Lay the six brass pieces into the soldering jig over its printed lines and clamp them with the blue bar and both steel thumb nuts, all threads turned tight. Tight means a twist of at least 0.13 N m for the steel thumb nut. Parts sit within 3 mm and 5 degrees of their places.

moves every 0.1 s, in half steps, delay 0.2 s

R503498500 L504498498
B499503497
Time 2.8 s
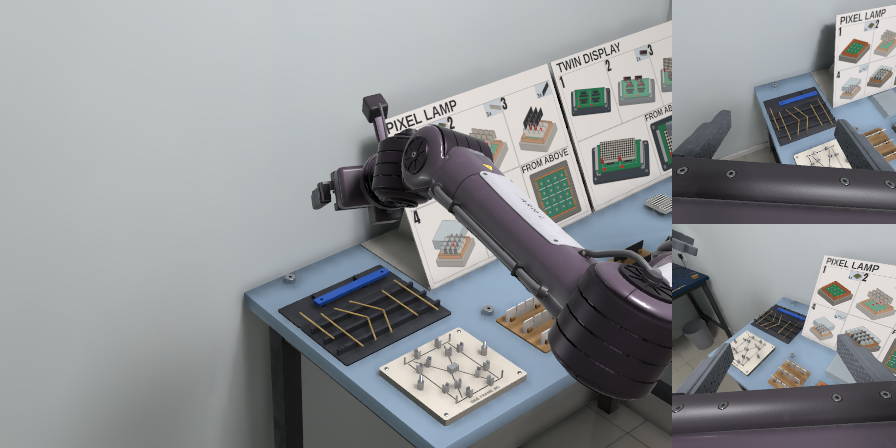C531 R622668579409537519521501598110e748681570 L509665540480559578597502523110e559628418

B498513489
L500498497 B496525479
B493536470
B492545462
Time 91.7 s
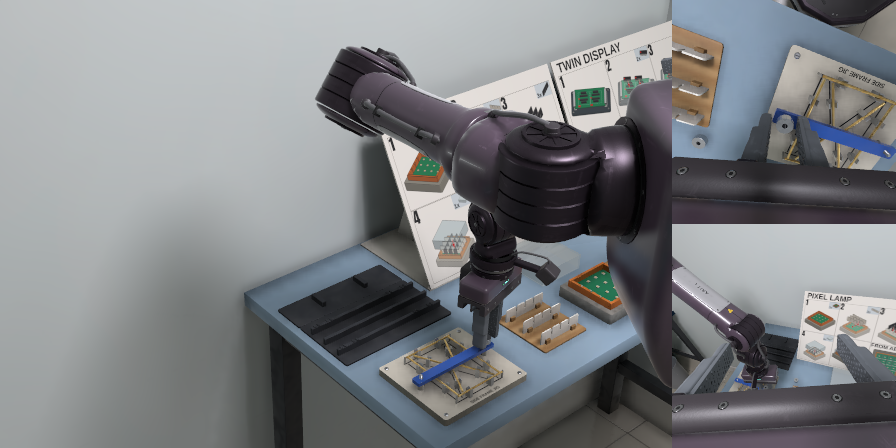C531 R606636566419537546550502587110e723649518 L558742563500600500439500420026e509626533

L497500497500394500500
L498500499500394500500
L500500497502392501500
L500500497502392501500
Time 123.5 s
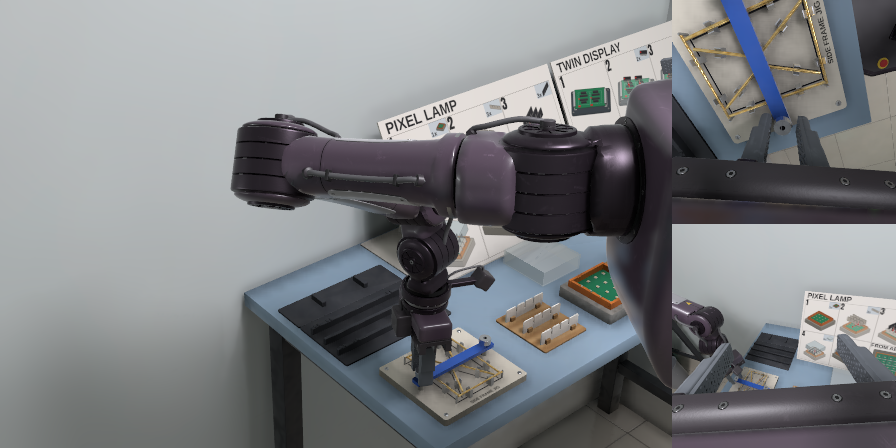C531 R606636566419537546550501587110e723649518 L532743543500600500549500413026e484634501

L501498498500394500500
L501498498500396500500e500500503
L501498498500396500500
L501498498500396500500
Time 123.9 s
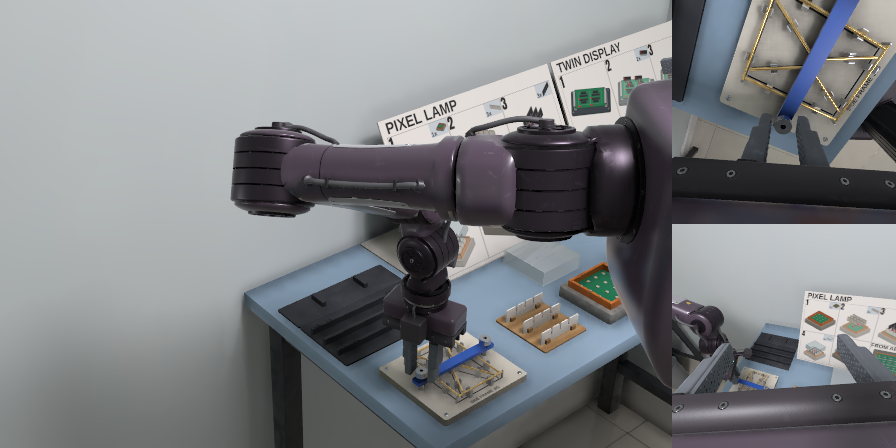C531 R606636566419537546550501587110e723649518 L532742543500600500594500466026e484635500

L500500497500396500500
L500500497500394500500
L501498498500394500500
L501498498500396500500
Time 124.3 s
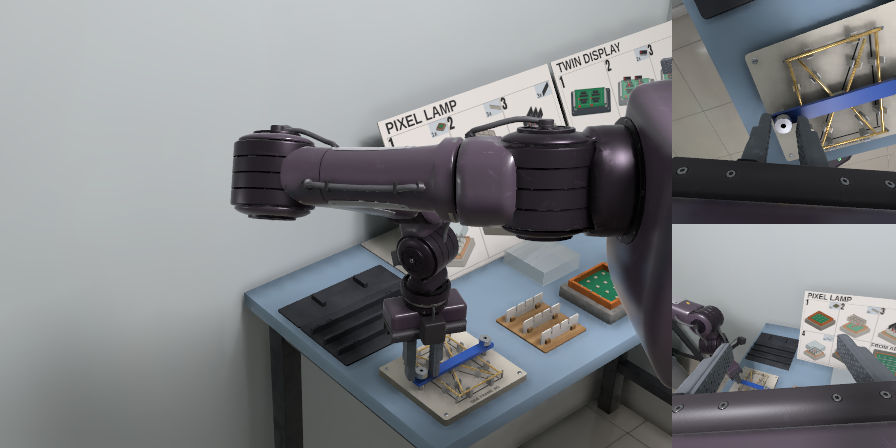C531 R606636566419537546550501587110e723649518 L532742543500600500590499544026e484637499

L501500498500396500500e502502504
L501500498500396500500
L501498498500396500500
L500498497500396500500
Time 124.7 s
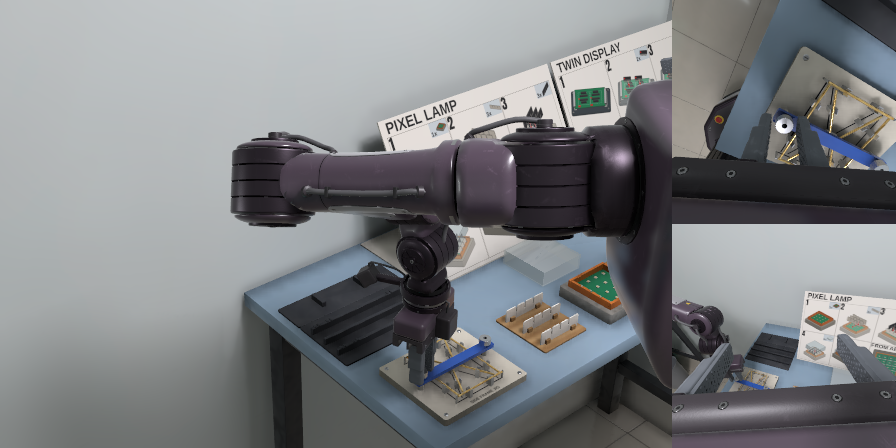C531 R606636566419537546550501587110e723649518 L532743543500600500530499596026e484638498

L501498498500394500500
L501498498500394500500
L501498498500396500500
L501500498500396500500e502502504
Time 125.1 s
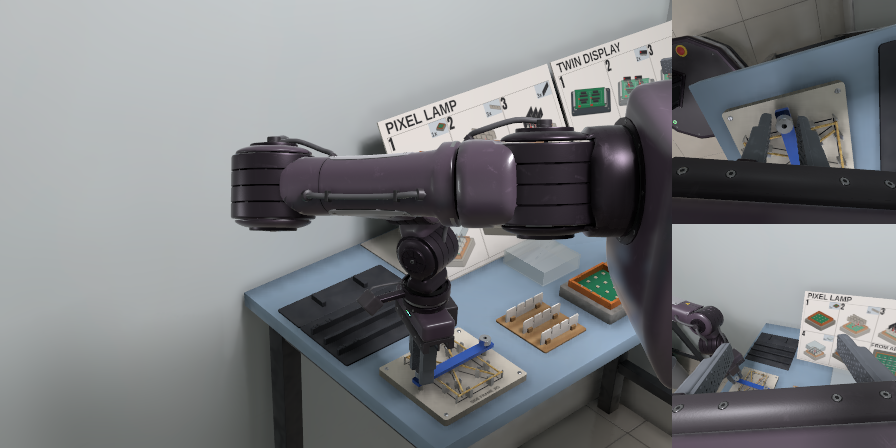C531 R606636566419537546550501587110e723649518 L532742543500600501451500587026e484639497

L501500498500396500500
L501498498500394500500
L501498498498394499500
L500498497498396499500
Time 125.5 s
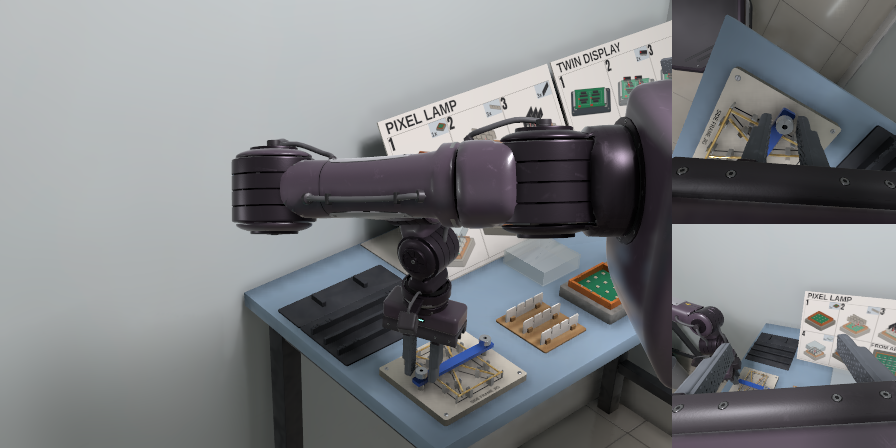C531 R606636566419537546550501587110e723649518 L532743543500600501403500525026e484640497

L500498497500404500500
L501498498502440501500
hold
L501500498500498500500
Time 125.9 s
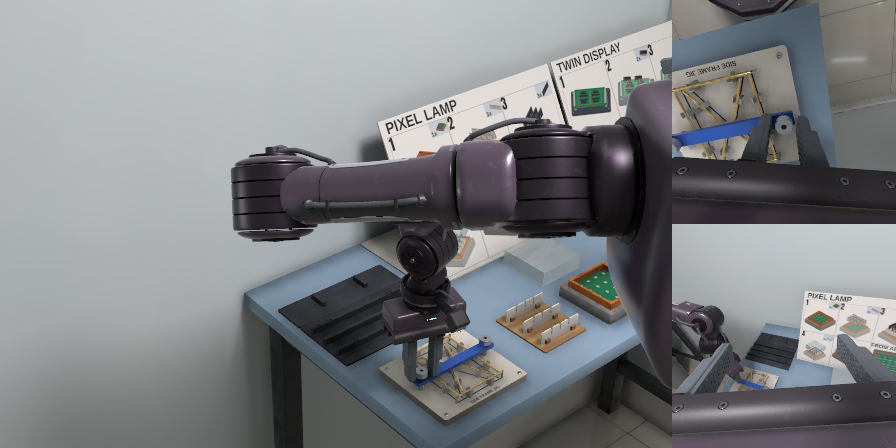C531 R606636566419537546550501587110e723649518 L532742543500600500413500451026e484642496

L501500498500500500474
hold
hold
hold
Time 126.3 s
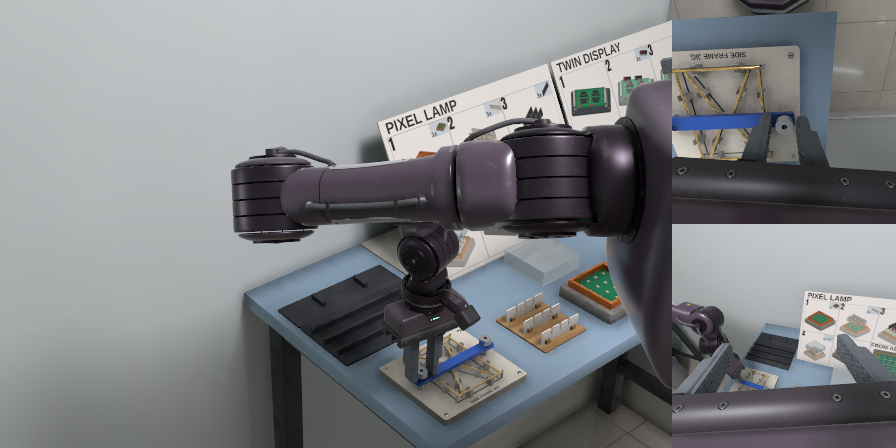C531 R606636566419537546550501587110e723649518 L532743543500600500414500450026e484642496

hold
hold
L501498498500508500500
L501498498500546500500e499492507
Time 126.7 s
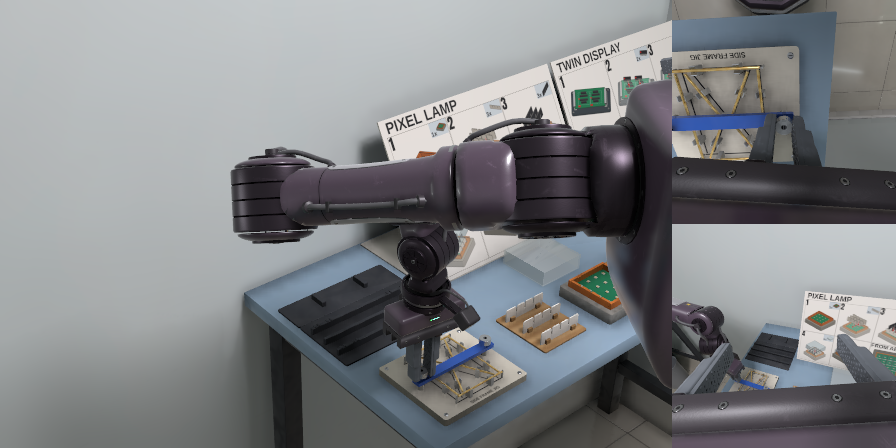C531 R606636566419537546550501587110e723649518 L532743543500600500413500451016e484642496

L501498498500584500500
L501498498500600500500
L501498498500604500500
L503498500500606500500
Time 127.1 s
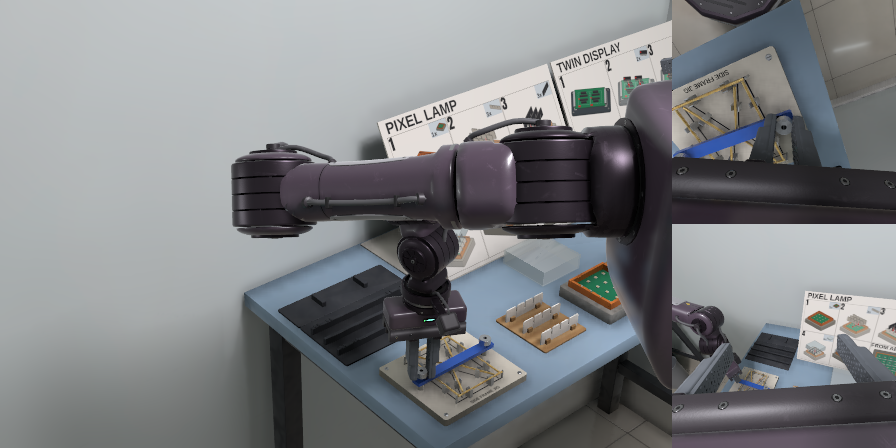C531 R606636566419537546550501587110e723649518 L532743543500600500401500512016e484640497

L503498500500606500500
L503498500500604500500e501492508
L504498498500604500500
L504498498500606500500
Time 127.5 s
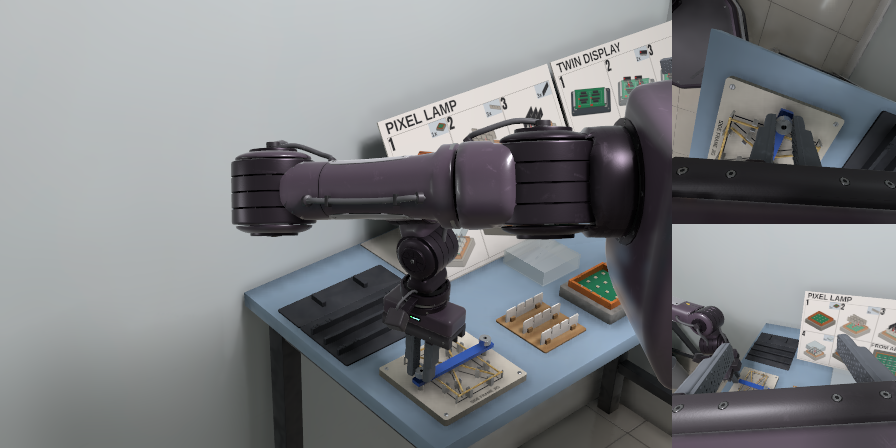C531 R606636565419537546550501587110e723649518 L532743543500600500432500574016e484639498

L504498498500606500500
L504498498500604500500
L504498498500604500500e501492508
L504498498500606500500
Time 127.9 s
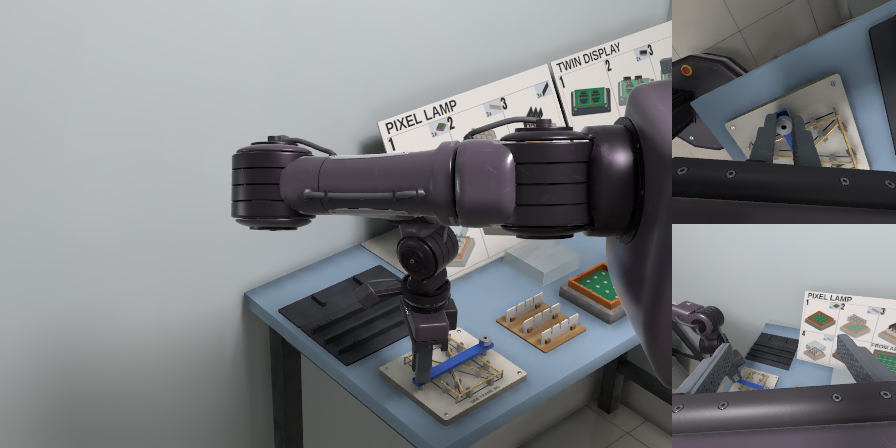C531 R606636566419537546550501587110e723649518 L532743543500600500506500600016e484639498

L504498498500606500500
L503498497500604500500
L503498497500604500500
L503498497500606500500e501490508
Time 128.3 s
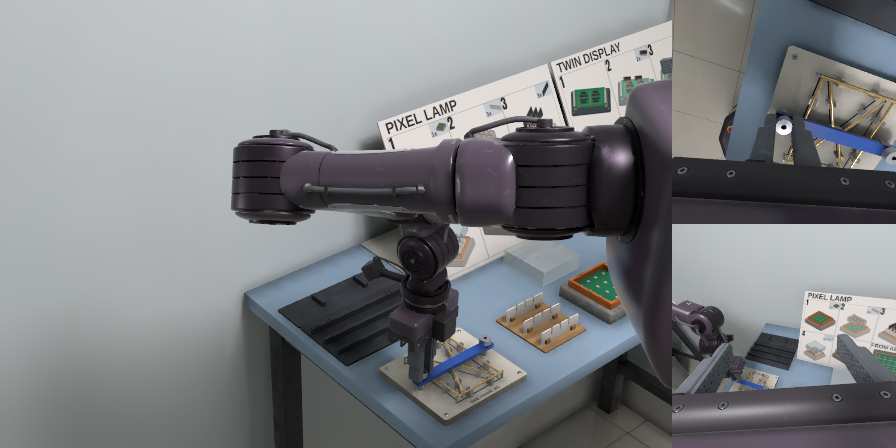C531 R606636566419537546550501587110e723649518 L532743543500600500583500556016e484637499

L503498497500606500500
L503498497500604500500
L503496497500604500500
L503496497500604500500
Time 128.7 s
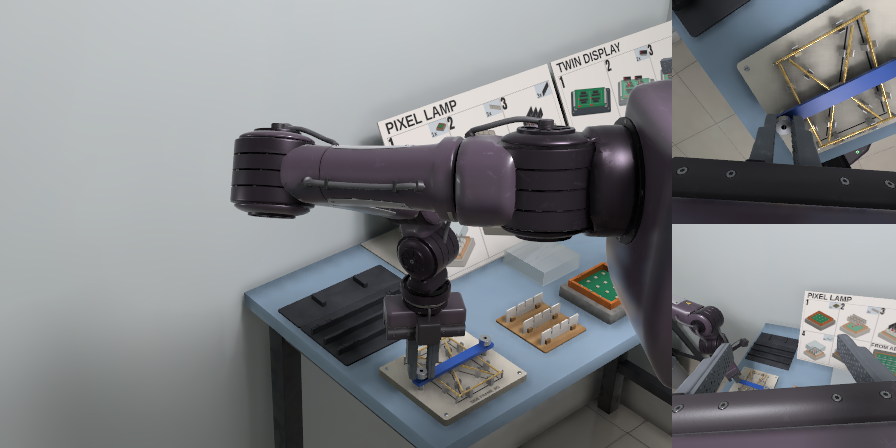C531 R606636566419537546550501587110e723649518 L532743543500600501599500488016e484636500

L503496497500606500500
L503496497500606500500
L503496497500604500500e502490510
L503496497499604502500
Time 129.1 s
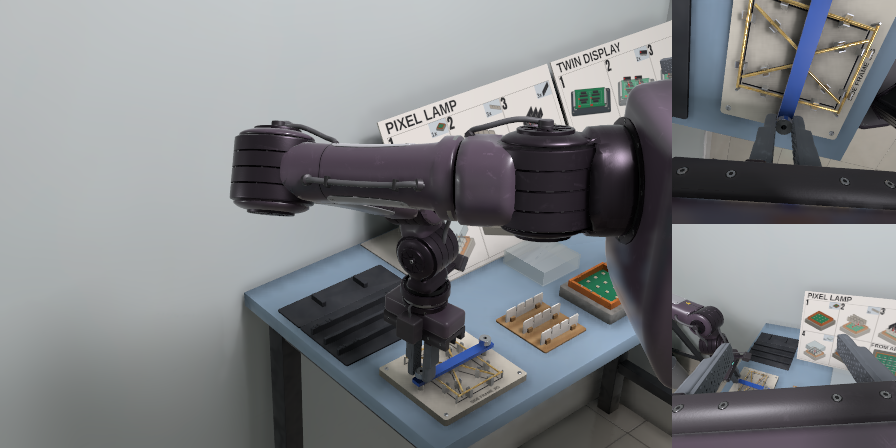C531 R606636566419537546550501587110e723649518 L532743543500600501551500414016e484635500

L503496497499604502500
L501496498500604500500
L501496498500598500510
L501496498500560500500
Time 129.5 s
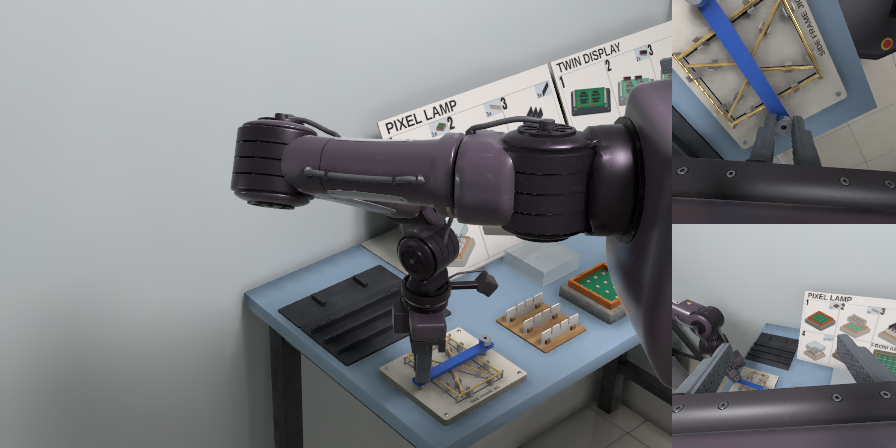C531 R606636566419537546550501587110e723649518 L532743543500600500483500401016e485633502

L501496498500520500500
hold
hold
hold
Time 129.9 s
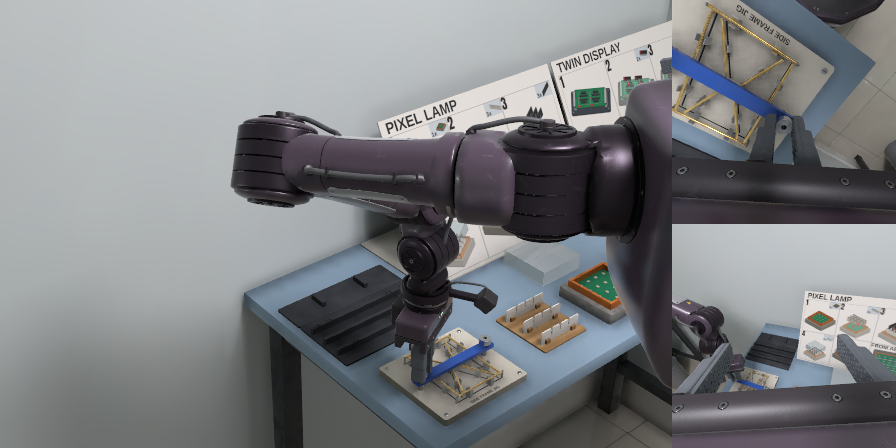C531 R606636566419537546550501587110e724649518 L532743543500600500457500410026e485633502

hold
hold
L500500497500454500500e502500504
L500500497500410500500
L501500498500396500500
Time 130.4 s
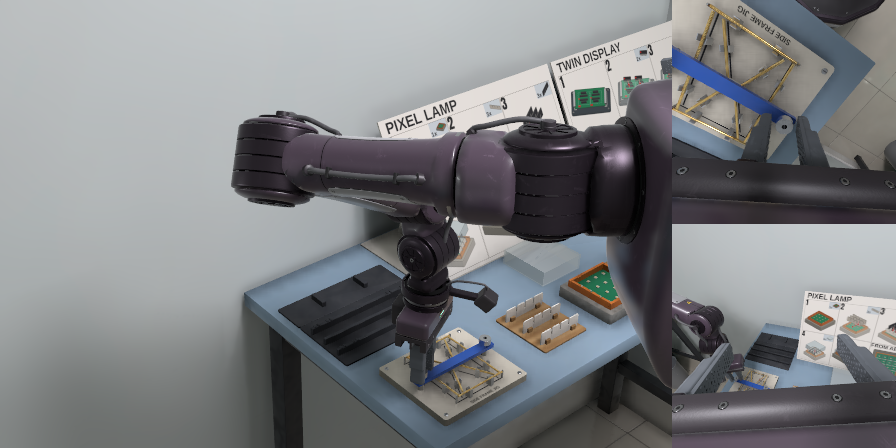C531 R606636566419537546550501587110e723649518 L532742543500600500462500407026e485633502

L500500497500396500500
L500500497500396500500
L500500497500394500500e500502500
L501498498500394500500
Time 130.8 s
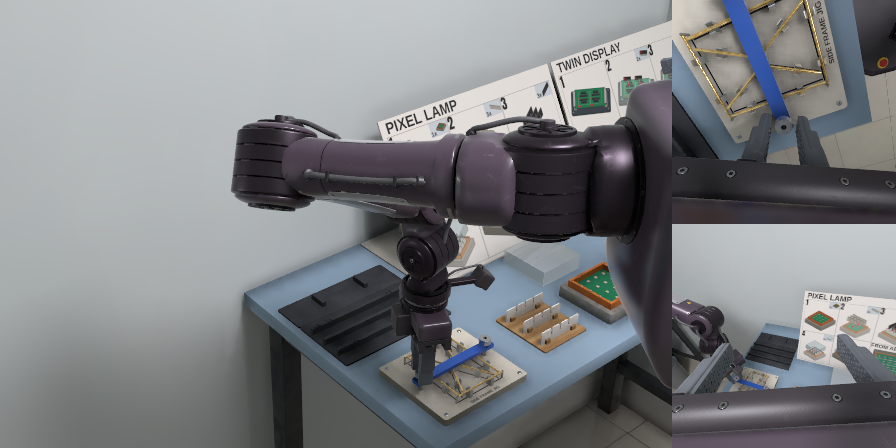C531 R606636566419537546550502587110e723649518 L532743543500600500540500408026e484635501

L501498498502396501500
L500498497500396500500
L501498498500396500500
L501498498500396500500
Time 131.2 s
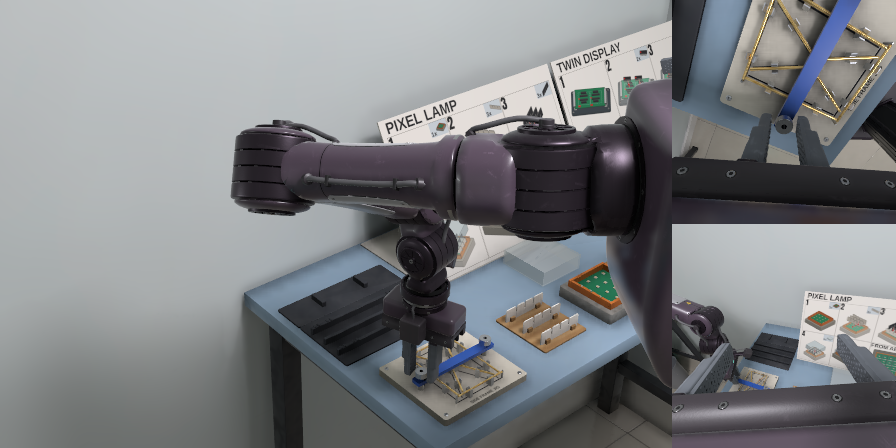C531 R606636566419537546550501587110e724649518 L532743543500600500594500466026e484636500

L501500498500396500500e502502504
L501500498500396500500
L503498500500396500500
L501498496500394500500
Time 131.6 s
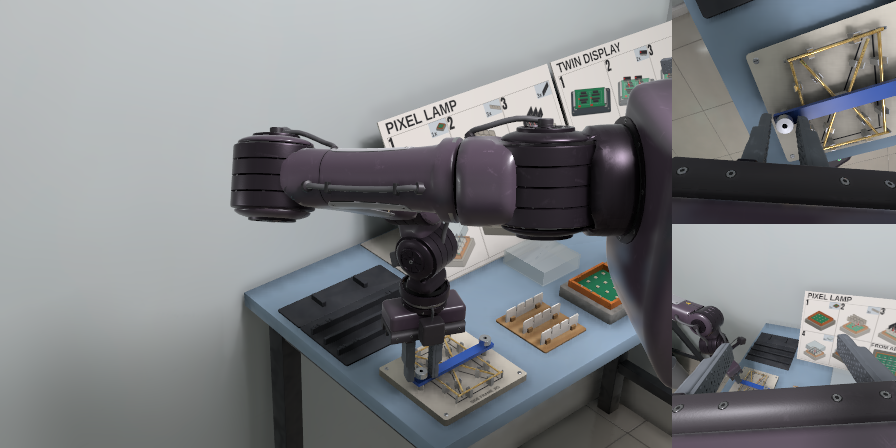C531 R606636566419537546550501587110e724649518 L532743543500600500590500544026e484637499

L500498497500394500500
L501498498500396500500
L501498498500396500500
L501500498500396500500e502502504
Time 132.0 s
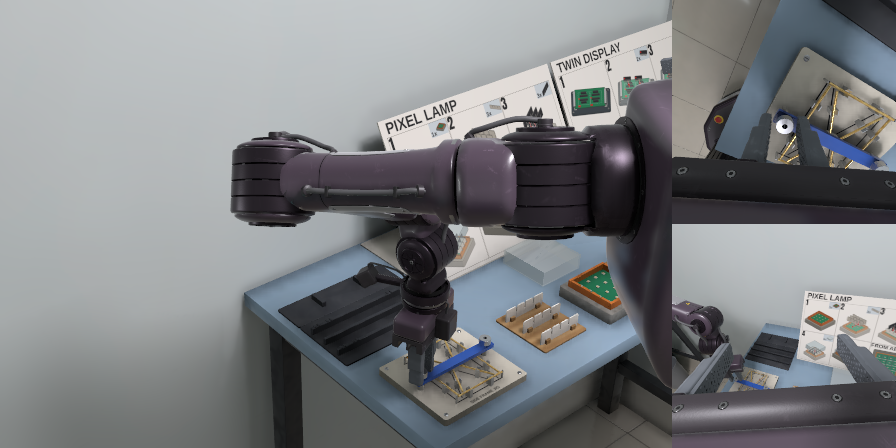C531 R606636566419537546550501587110e723649518 L532743543501600500529500596026e484638498

L501500498500396500500
L501498498500396500500
L500498497498394499500
L501498498500394500500
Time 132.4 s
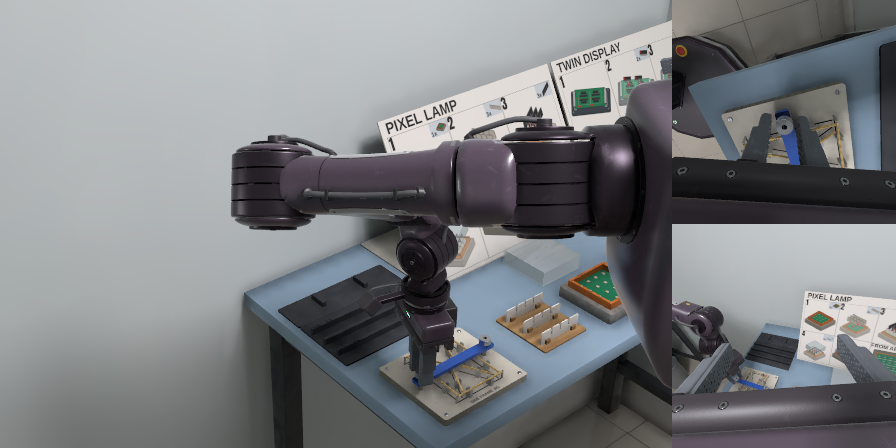C531 R606636566419537546550501587110e723649518 L532743543500600501451499587026e484639497

L501498498500396500500
L501498498500396500500e502502504
L500498500500396500500
L501500498500396500500
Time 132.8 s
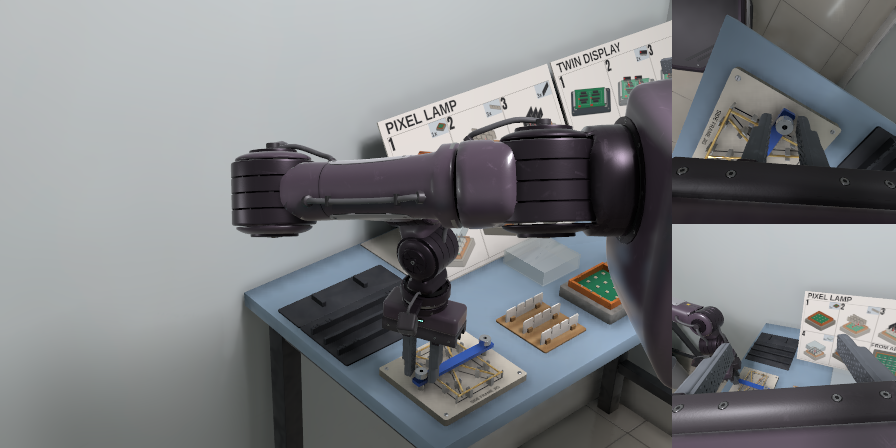C531 R606636566419537546550501587110e723649518 L532743543500600500401500515026e484640497

L500500497500402500500
L501498498500440500500
L501498498500480500500
hold
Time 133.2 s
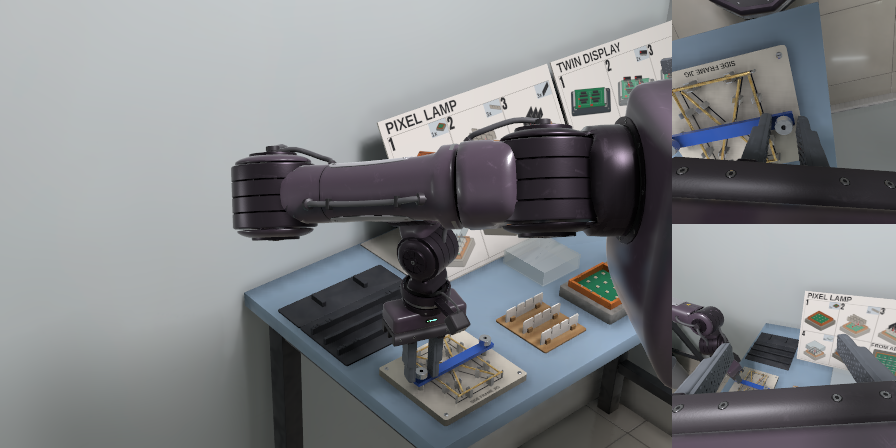C531 R606636566419537546550501587110e723649518 L532743543500600500413500451026e484641496

L501498498500500500474
hold
hold
hold
hold
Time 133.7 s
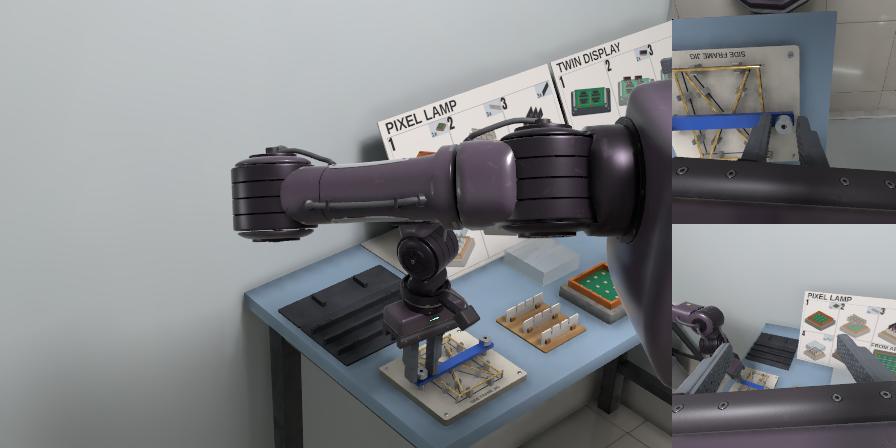C531 R606636566419537546550501587110e723649518 L532743543500600500414500450026e484641496

hold
L501500498500508500500
L501500498500546500500
L501500498500584500500
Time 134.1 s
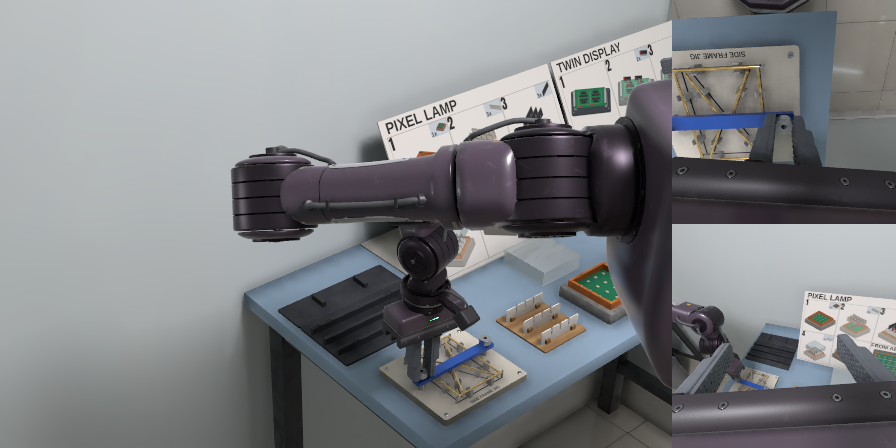C531 R606636566419537546550501587110e723649518 L532743543500600500410500457016e484641496

L501500498500600500500e499492507
L501500498500604500500
L501498498500606500500
L501498498500604500500
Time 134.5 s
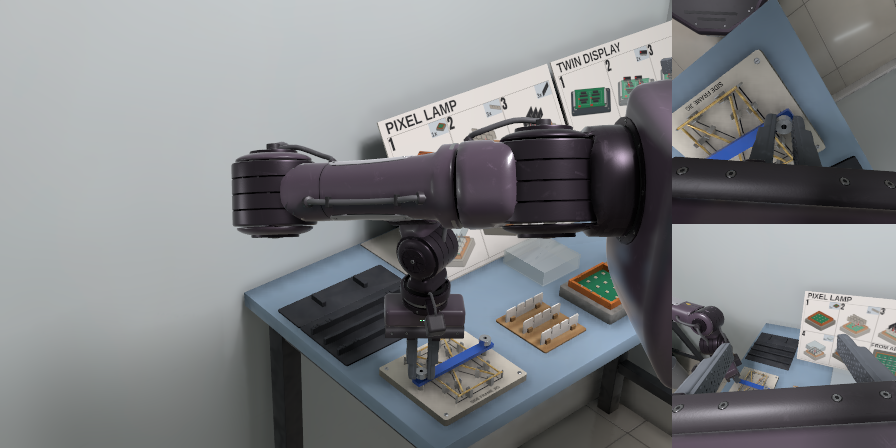C531 R606636566419537546550501587110e723649518 L532743543500600500402500522016e484640497

L501498498500604500500
L501498498500606500500
L501498498500604500500e501492508
L501498498500604500500
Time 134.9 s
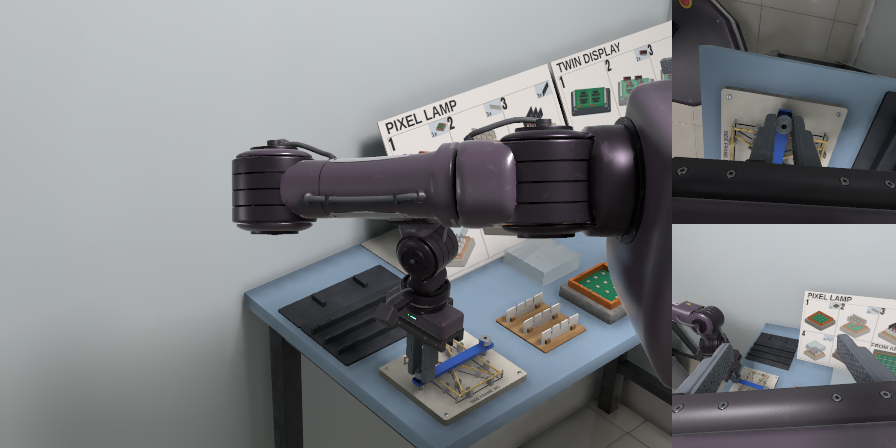C531 R606636566419537546550501587110e723649518 L532743543500600500449500586016e484640498

L501498498500606500500
L501498498500606500500
L501498498501604498500
L501498498501604498500e501492506
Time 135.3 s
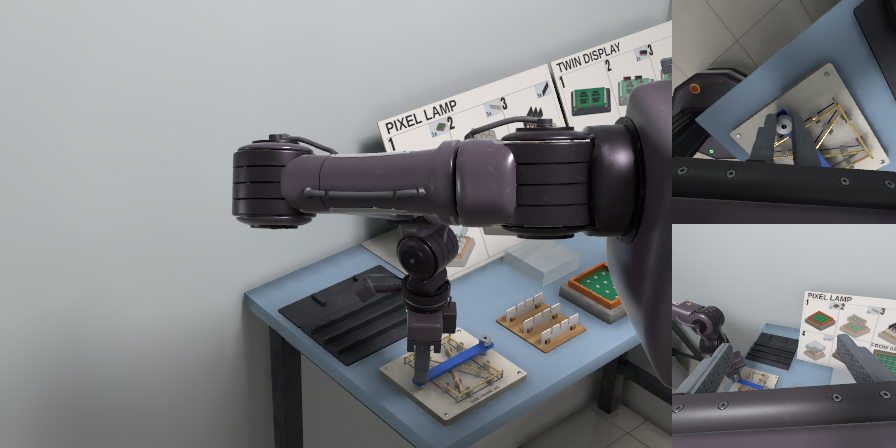C531 R606636566419537546550501587110e723649518 L532743543500600500536500593016e484638499

L501498498502606501500
L501498498502606501500
L501498498500604500500
L501498498500604500500
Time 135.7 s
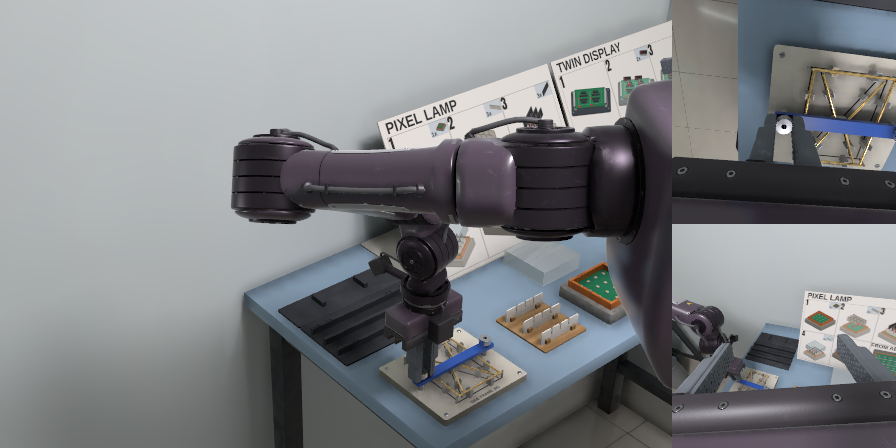C531 R606636566419537546550501587110e723649518 L532743543500600500593500538016e484637499

L501498498500604500500e502492510
L501498498500604500500
L501498498500604500500
L501498498500606500500
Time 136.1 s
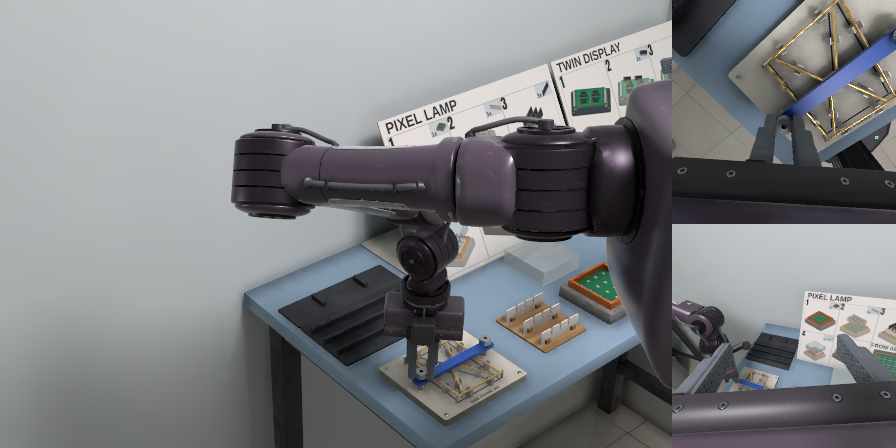C531 R606636566419537546550501587110e723649518 L532743543500600500595500469016e484636500

L501498498500606500500e501490508
L501498498500604500500
L501498498500604500500
L501498498500606500500
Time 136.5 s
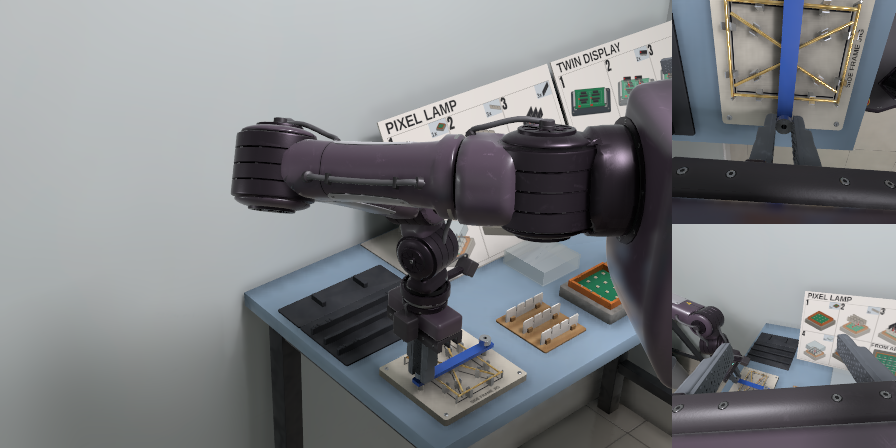C531 R606636566419537546550501587110e723649518 L532743543500600500533500406016e485634501

L501498498500606500500
L501498498500596500510
L501498498500558500500e501490508
L501498498500520500500
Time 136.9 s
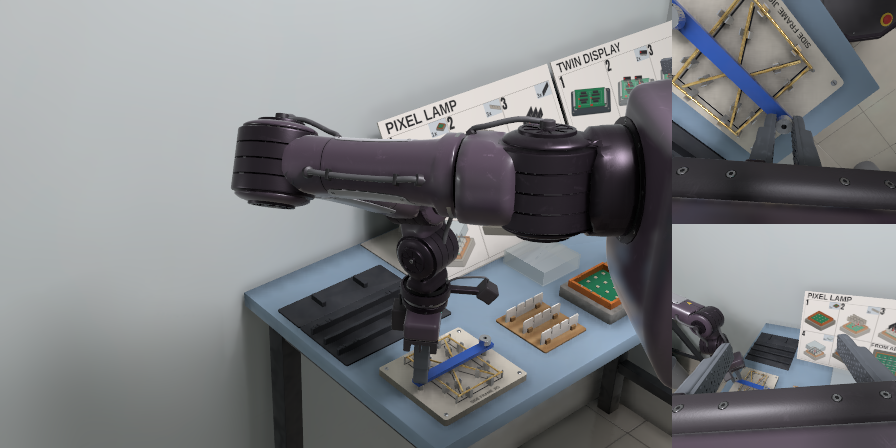C531 R606636566419537546550501587110e723649518 L532743543500600500466500406016e485633502

hold
L501498496500500500500
hold
hold
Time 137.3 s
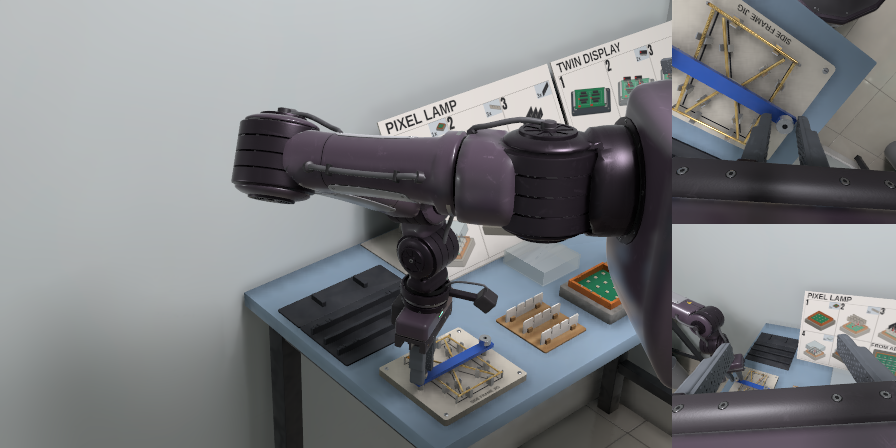C531 R606636566419537546550501587110e723649518 L532743543500600500458500409026e485632503

hold
L498500499500454500500
L498500499500410500500
L501498498500396500500
L501498498500396500500
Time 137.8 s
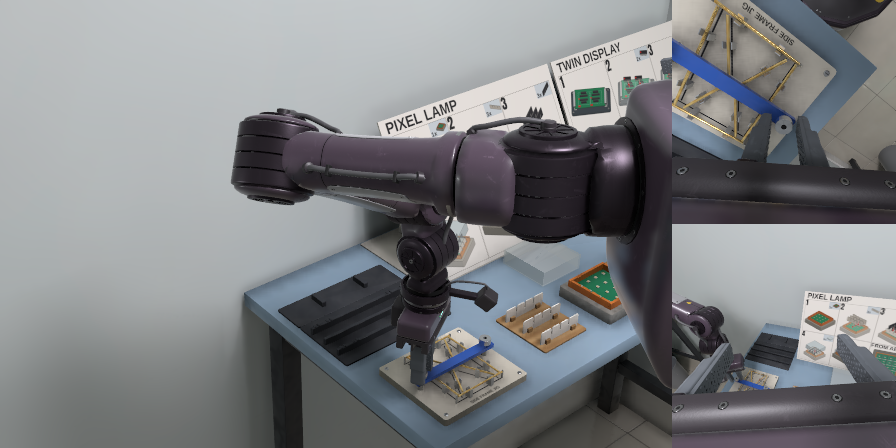C531 R606636566419537546550501587110e723649518 L532743543500600500481500402026e485633502

L501500498500396500500
L500500497500396500500
L500498497500396500500e502502501
L501498498500394500500
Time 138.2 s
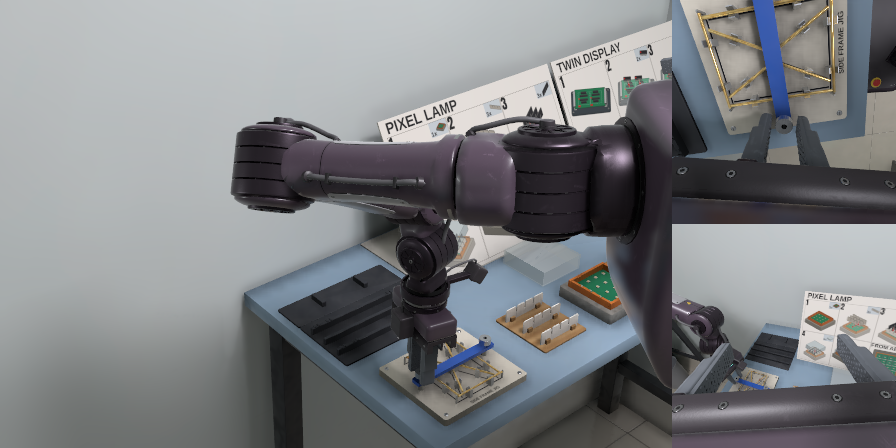C531 R606636566419537546550501587110e723649518 L532743543500600500565500424026e484635500

L503498500500394500500
L501498498500396500500
L501498498502396501500
L501500498500396500500
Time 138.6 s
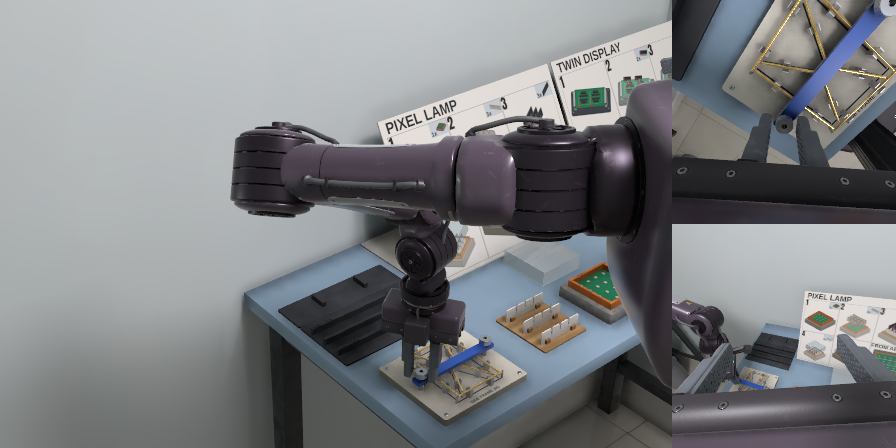C531 R606636566419537546550501587110e723649518 L532743543501600500599499486026e484636499

L501500498500396500500e502502504
L501498498500396500500
L501498498500396500500
L500498497500396500500
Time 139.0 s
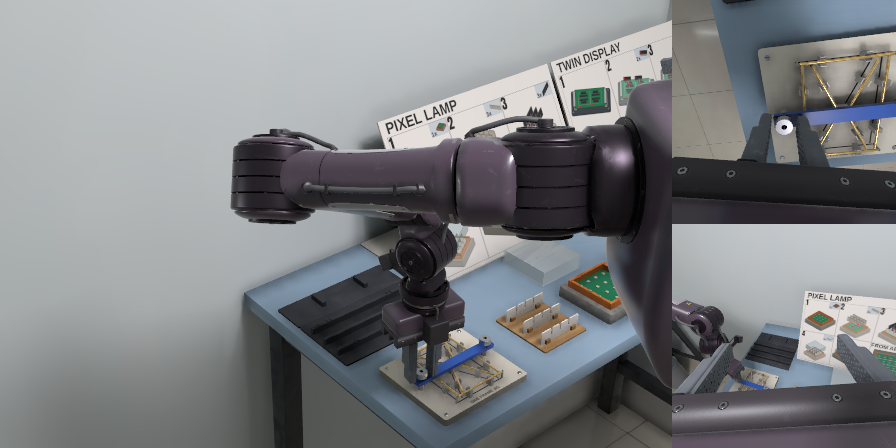C531 R606636566419537546550501587110e723649518 L532743543500600500579499562026e484637499

L500498497500394500500
L501498498500394500500
L501500498500396500500
L501500498500396500500e503504505
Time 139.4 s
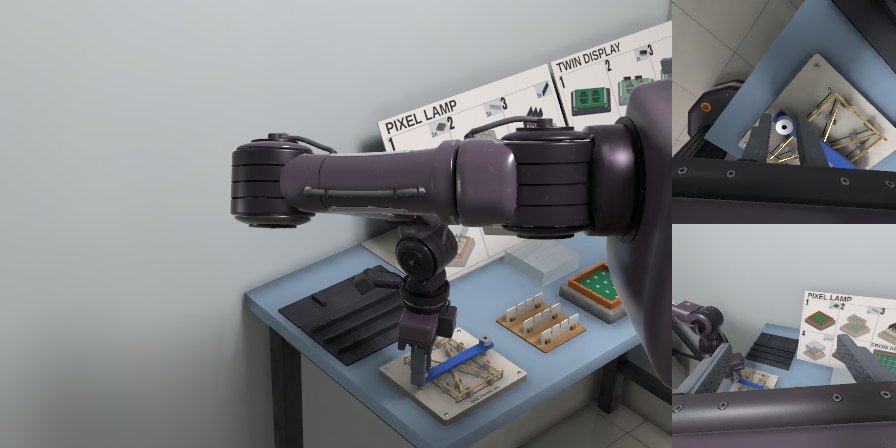C531 R606636566419537546550501587110e723649518 L532743543500600501509499600026e484639498

L501498498500396500500
L501498498498396499500
L500498497498396499500
L501498498500394500500
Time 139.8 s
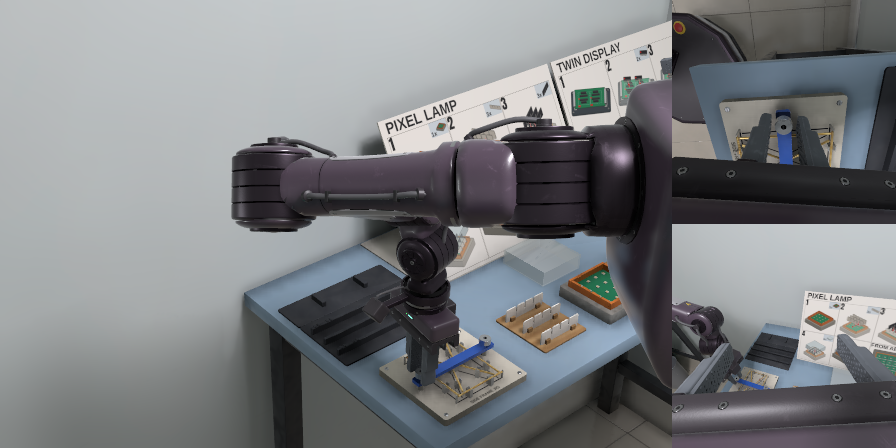C531 R606636566419537546550501587110e723649518 L532743543500600501435500576026e484640497

L501500498500394500500e502502504
L501500498500396500500
L501498498500396500500
L501498498500402500500
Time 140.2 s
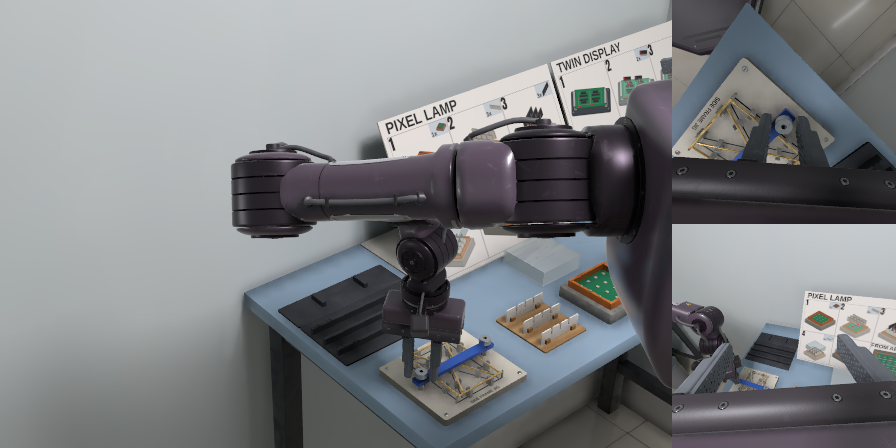C531 R606636566419537546550501587110e723649518 L532743543500600500400500505026e484640497

L500498497500440500500
L500498497500480500500
hold
L501498498500502500474
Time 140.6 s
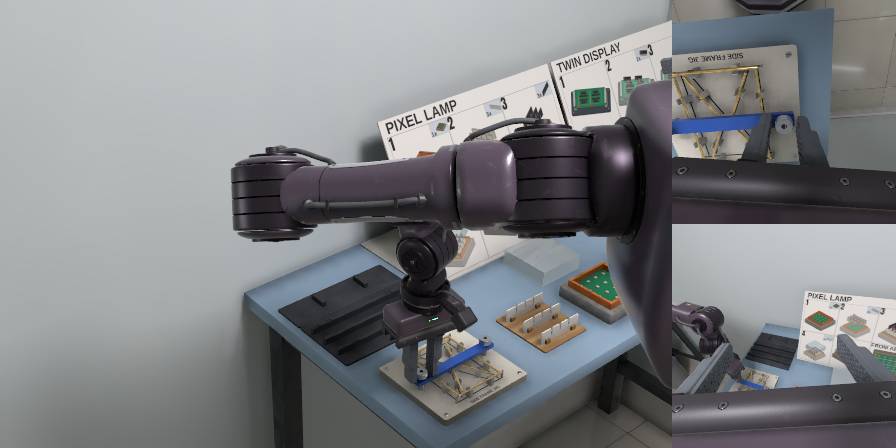C531 R606636566419537546550501587110e723649518 L532743543500600500413500450026e484641496

hold
hold
L501500498
hold
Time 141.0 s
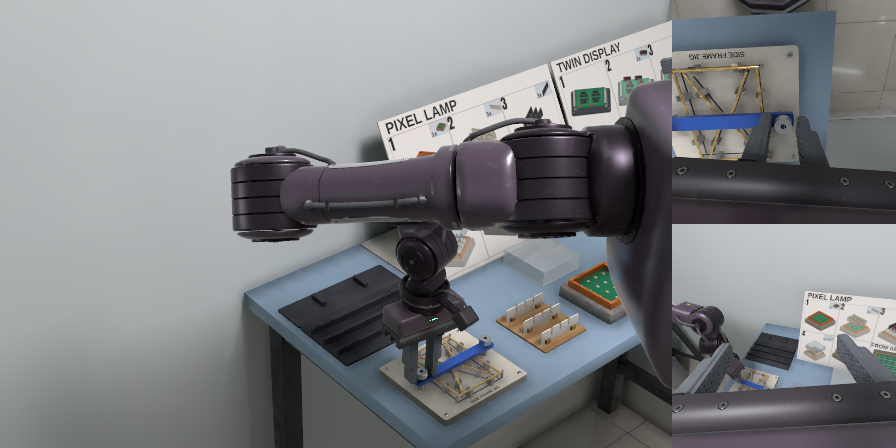C531 R606636566419537546550501587110e723649518 L532743543500600500413500450017e484641496

hold
L500500497500506500500
L500500497500544500500
L500500497500584500500
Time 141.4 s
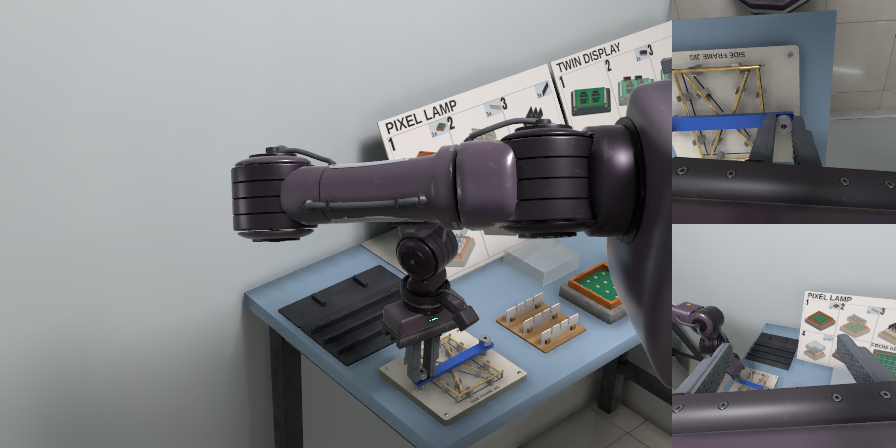C531 R606636566419537546550501587110e723649518 L532743543500600500412500452017e484641496

L500500497500602500500
L500500497502604501500e502492510
L500500497502604501500
L500500497500604500500
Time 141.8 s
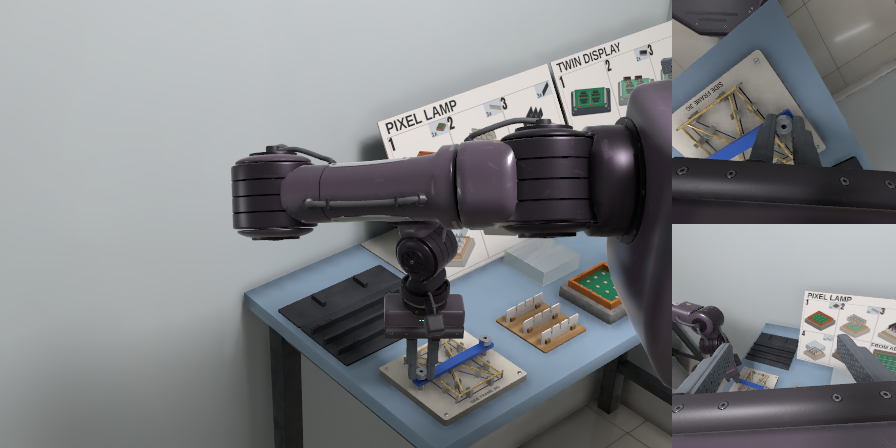C531 R606636566419537546550502587110e723649518 L532743543500600500402500522016e484640497

L500498497500606500500
L500498497500606500500
L500498497500604500500
L500498497502604501500e504494511
